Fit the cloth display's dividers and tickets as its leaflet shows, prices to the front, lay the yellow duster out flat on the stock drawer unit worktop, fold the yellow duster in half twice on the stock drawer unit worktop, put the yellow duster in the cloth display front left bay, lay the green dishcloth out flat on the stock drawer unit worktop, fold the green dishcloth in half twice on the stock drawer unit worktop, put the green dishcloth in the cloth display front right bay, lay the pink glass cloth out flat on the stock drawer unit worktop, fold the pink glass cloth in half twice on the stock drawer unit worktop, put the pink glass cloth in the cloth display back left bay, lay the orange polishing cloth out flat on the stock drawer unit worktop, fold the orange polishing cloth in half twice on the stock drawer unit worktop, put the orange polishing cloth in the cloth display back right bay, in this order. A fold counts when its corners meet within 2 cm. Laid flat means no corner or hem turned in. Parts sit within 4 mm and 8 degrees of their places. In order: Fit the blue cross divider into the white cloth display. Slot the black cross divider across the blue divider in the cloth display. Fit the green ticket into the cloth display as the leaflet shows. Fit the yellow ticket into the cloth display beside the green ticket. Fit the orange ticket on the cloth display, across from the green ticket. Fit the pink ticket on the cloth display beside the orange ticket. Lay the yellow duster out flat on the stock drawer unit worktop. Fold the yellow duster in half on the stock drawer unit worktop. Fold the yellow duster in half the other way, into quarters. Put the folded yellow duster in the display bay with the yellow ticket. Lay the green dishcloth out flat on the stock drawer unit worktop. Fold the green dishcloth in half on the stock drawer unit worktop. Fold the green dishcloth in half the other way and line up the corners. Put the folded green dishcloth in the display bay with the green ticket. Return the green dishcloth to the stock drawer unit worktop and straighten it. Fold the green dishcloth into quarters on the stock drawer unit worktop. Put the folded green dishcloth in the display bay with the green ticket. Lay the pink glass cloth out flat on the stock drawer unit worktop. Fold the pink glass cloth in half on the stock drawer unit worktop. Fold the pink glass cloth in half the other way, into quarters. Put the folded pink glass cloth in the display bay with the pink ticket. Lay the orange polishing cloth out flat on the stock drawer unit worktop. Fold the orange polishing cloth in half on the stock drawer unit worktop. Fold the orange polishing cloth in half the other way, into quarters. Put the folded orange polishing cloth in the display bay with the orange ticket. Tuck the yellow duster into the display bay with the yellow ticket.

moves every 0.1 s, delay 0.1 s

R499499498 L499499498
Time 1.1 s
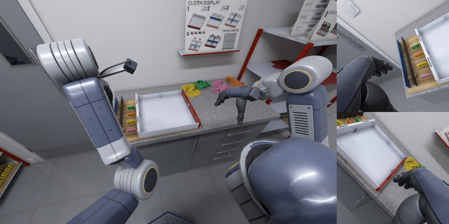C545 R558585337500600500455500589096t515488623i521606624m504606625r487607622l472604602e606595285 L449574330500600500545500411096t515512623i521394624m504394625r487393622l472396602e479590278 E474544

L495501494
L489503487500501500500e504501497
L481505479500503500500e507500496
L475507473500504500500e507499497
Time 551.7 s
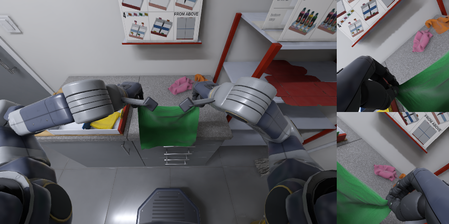C553 R526587326497598520484480597000t515549621i520556626m504553625r490543556l478542551e591591299 L473587325502598520489520403000t516451621i520441626m505460618r490457556l478458551e396570294 E500552

hold
hold
hold
hold
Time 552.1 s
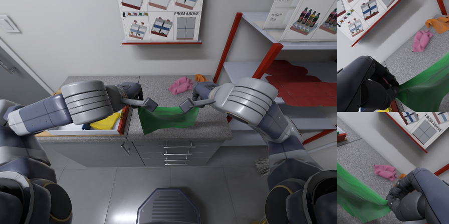C552 R526586326497598521484479596000t515549621i520556626m504553625r490543556l478542551e591591300 L473587325502598520489520403000t516451621i520441626m505460618r490457556l478458551e396570296 E500552

hold
hold
hold
hold
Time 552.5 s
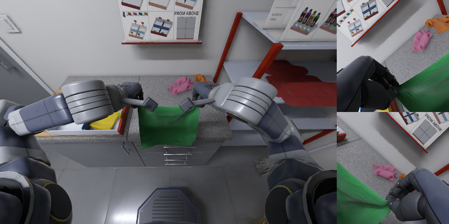C552 R526587326497598520484480597000t515549621i520556626m504553625r490543556l478542551e591591299 L473587325502598520489520403000t516451621i520441626m505460618r490457556l478458551e396570295 E500552

hold
hold
hold
hold
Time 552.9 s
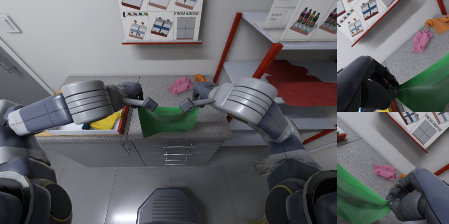C552 R526587326497598520484479597000t515549621i520556626m504553625r490543556l478542551e591591300 L473587325502598520489520403000t516451621i520441626m505460618r490457556l478458551e396570295 E500552

hold
hold
hold
hold
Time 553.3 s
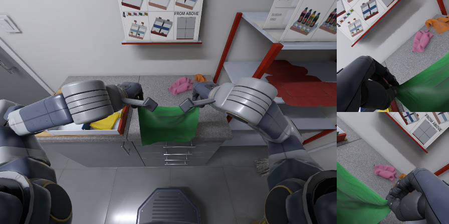C552 R526587326497598520484479597000t515549621i520556626m504553625r490543556l478542551e591591300 L473587325502598520489520403000t516451621i520441626m505460618r490457556l478458551e396570295 E500552

hold
hold
hold
hold
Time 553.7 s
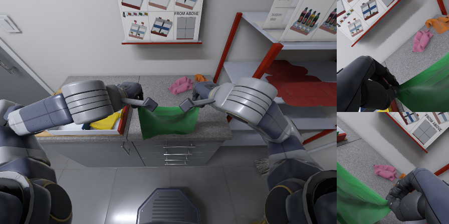C552 R526587326497598520484479597000t515549621i520556626m504553625r490543556l478542551e591591300 L473587325502598520489520403000t516451621i520441626m505460618r490457556l478458551e396570295 E500552

hold
hold
hold
hold
